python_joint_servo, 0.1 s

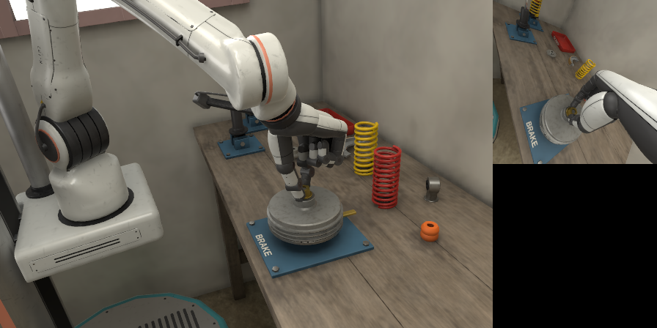R joints 57 11 110 22 76 -132, 433 -307 120, 3 1 -100, 85 53 3, 5, tips 16 49 176, 24 86 177, 9 64 89, -15 61 79, -31 59 72. Torso joints 427. Base. Camera 138 -856 497, 29 84 -46, 92 -38 -11
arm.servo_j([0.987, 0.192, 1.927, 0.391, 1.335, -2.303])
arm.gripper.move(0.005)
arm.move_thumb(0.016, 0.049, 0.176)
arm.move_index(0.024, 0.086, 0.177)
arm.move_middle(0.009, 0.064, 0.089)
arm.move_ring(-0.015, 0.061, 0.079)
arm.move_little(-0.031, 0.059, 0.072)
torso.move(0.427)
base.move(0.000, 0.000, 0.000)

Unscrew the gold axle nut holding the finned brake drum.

arm.servo_j([0.946, 0.361, 1.698, 0.119, 1.698, -2.680])
arm.gripper.move(0.000)
arm.move_thumb(0.017, 0.064, 0.172)
arm.move_index(0.025, 0.075, 0.174)
arm.move_little(-0.030, 0.058, 0.073)
